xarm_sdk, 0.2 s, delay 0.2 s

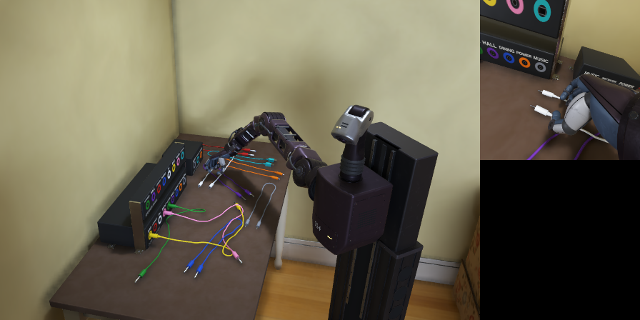R 185 -698 47, 32 30 -90, 67 -74 0, 14, tips 14 21 91, 14 58 92, 5 37 62, -8 33 56, -18 33 50. Base. Camera 838 873 1054, -39 -78 -48, -90 44 1
arm.set_servo_cartesian([184.6, -698.3, 46.7, -179.8, -26.0, 42.1])
arm.set_gripper_position(147)
arm.move_thumb(14.1, 20.8, 90.7)
arm.move_index(14.2, 58.0, 91.6)
arm.move_middle(5.0, 36.7, 62.1)
arm.move_ring(-8.0, 33.5, 55.6)
arm.move_little(-18.1, 33.1, 49.7)
base.move(0.0, 0.0, 0.0)

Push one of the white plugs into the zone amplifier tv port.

arm.set_servo_cartesian([204.4, -680.4, 8.3, -180.3, -25.8, 41.8])
arm.set_gripper_position(151)
arm.move_thumb(14.0, 20.8, 90.7)
arm.move_index(14.5, 58.4, 91.9)
arm.move_middle(5.5, 36.1, 62.3)
arm.move_ring(-8.0, 33.9, 55.3)
arm.move_little(-18.0, 33.2, 49.2)
